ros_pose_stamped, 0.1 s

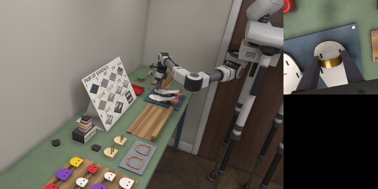R 689 46 45, 0 0 -100, -1 -100 0, 39. Base. Camera 308 1489 761, 29 -83 -47, -92 -38 11
pose: {position: {x: 0.6893, y: 0.0465, z: 0.0446}, orientation: {x: -1.000, y: 0.006, z: -0.002, w: 0.000}}
gripper: {position: 0.0387}
base: {forward: 0.0000, left: 0.0000, turn_left: 0.000}

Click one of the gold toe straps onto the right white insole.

pose: {position: {x: 0.6892, y: 0.0464, z: 0.0406}, orientation: {x: -1.000, y: 0.002, z: -0.005, w: 0.003}}
gripper: {position: 0.0289}
base: {forward: 0.0000, left: 0.0002, turn_left: 0.000}
